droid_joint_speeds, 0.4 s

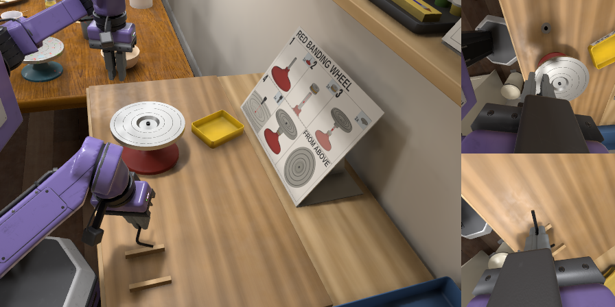R joints 85 55 112 105 -53 -108 -1, 529 -188 915, 20 26 -94, 98 -10 18, 4. L joints 112 44 105 107 -4 -148 -140, 406 150 1033, 0 0 -100, 100 -1 0, 13. Torso joints 595. Camera 678 -677 1551, 2 75 -67, 100 5 8

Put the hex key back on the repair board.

[-0.29, 0.30, 0.14, 0.33, -0.56, 0.34, -0.73, 1.00, -0.33, -0.47, 0.09, -0.53, -0.47, 0.00, -0.17, 0.86, -0.006]
